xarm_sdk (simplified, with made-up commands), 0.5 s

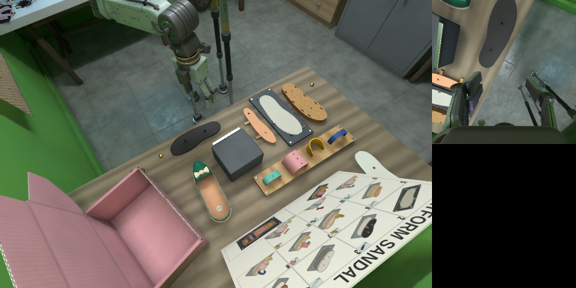R 692 -93 924, -1 0 -100, -74 -68 0, 85. Base. Camera 1167 -94 1441, -48 2 -88, 24 97 -11
arm.set_servo_cartesian([691.9, -93.0, 924.4, 179.8, 0.5, -47.5])
arm.set_gripper_position(601)
base.move(0.0, 0.0, 0.0)

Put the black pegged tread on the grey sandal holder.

arm.set_servo_cartesian([759.4, -134.4, 858.1, 179.8, 0.1, -65.5])
